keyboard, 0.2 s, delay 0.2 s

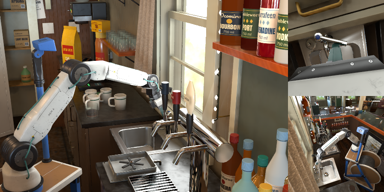R 108 723 1901, 39 92 12, 29 0 -96, 0. Camera 1739, 0 30 95, 100 1 0

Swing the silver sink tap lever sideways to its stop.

> d7 s1
